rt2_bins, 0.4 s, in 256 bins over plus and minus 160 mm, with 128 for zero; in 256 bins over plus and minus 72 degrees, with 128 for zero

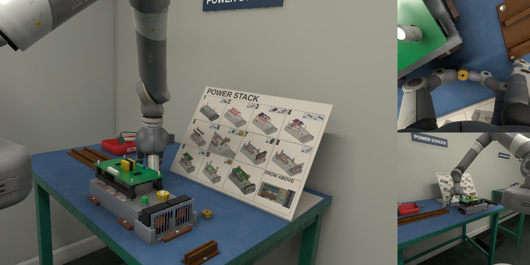R 577 9 8, 1 1 -100, 71 70 2, 20, tips 0 -24 157, 30 112 168, 0 19 159, -30 111 168. Base. Camera -133 -564 391, 84 49 -24, 52 -85 6

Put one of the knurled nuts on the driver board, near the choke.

0 123 123 153 128 128 128 247 128 128 128 128 128 128 128 128 128 128 128 128 128 128 128
